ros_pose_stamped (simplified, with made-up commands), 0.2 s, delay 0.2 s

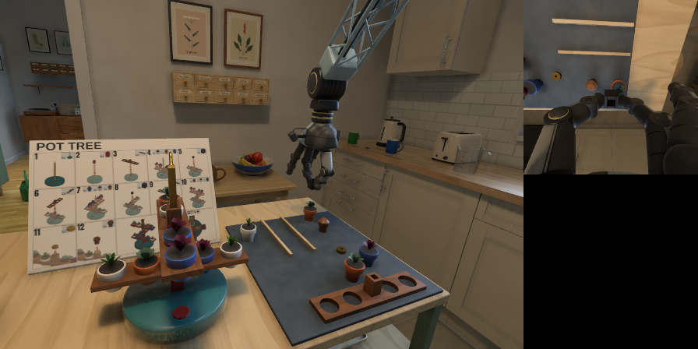R 787 -205 155, 3 -1 -100, 96 -26 3, 19, tips 0 -22 175, 30 103 172, 0 20 177, -30 103 173. Camera 285 389 399, 75 -59 -29, -60 -80 5
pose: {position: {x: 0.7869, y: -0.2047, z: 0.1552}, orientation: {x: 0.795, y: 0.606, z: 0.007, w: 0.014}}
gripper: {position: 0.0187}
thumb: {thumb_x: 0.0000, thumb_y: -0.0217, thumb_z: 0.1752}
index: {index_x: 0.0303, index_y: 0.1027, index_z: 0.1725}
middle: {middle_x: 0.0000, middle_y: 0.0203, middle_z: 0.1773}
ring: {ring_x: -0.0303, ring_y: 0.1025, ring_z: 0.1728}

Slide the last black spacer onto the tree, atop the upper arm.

pose: {position: {x: 0.7713, y: -0.1206, z: 0.2102}, orientation: {x: 0.795, y: 0.606, z: 0.005, w: 0.011}}
gripper: {position: 0.0039}
thumb: {thumb_x: 0.0000, thumb_y: -0.0137, thumb_z: 0.1721}
index: {index_x: 0.0303, index_y: 0.0949, index_z: 0.1760}
middle: {middle_x: 0.0000, middle_y: 0.0065, middle_z: 0.1724}
ring: {ring_x: -0.0303, ring_y: 0.0958, ring_z: 0.1756}
